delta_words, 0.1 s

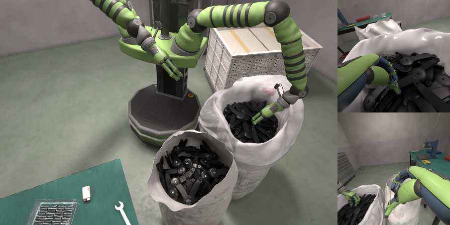R 36 545 760, 65 76 0, 15 -13 -98, 61, tips 15 3 146, 23 78 144, 6 79 144. L 486 866 764, -15 96 25, 81 -3 58, 20, tips 15 -25 147, 23 -60 143, 6 -60 143. Camera 1520, 0 73 69, 100 0 0

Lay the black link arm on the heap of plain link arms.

R right 0 open 1t501500499i500499500m500501500 L down 1 close 15t501491500i500505498m500504499
